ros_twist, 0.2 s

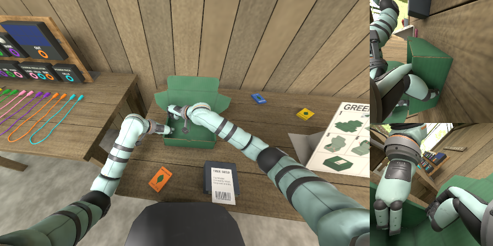R 555 77 83, 26 36 -90, 52 73 45, 0, tips 18 37 67, 14 40 105, 5 36 62. L 509 93 24, 56 -5 -83, 9 100 0, 10, tips 12 -31 104, 18 -52 105, 4 -54 105. Base. Head 0 44. Camera 146 -1 559, 61 0 -79, 0 -100 0

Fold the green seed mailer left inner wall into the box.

right_twist: {linear: {x: 0.000, y: 0.000, z: 0.000}, angular: {x: 0.00, y: 0.00, z: 0.00}}
right_gripper: {position: 0.000}
right_thumb: {thumb_x: 0.000, thumb_y: 0.000, thumb_z: 0.000}
right_index: {index_x: 0.000, index_y: 0.000, index_z: 0.000}
right_middle: {middle_x: 0.000, middle_y: 0.000, middle_z: 0.000}
left_twist: {linear: {x: 0.000, y: 0.000, z: 0.000}, angular: {x: 0.00, y: 0.00, z: 0.00}}
left_gripper: {position: 0.015}
left_thumb: {thumb_x: 0.000, thumb_y: 0.012, thumb_z: 0.001}
left_index: {index_x: 0.000, index_y: -0.013, index_z: -0.001}
left_middle: {middle_x: 0.000, middle_y: -0.014, middle_z: 0.000}
cmd_vel: {linear: {x: 0.000, y: 0.000}, angular: {z: 0.00}}
head: {pan: 0.00, tilt: 0.00}
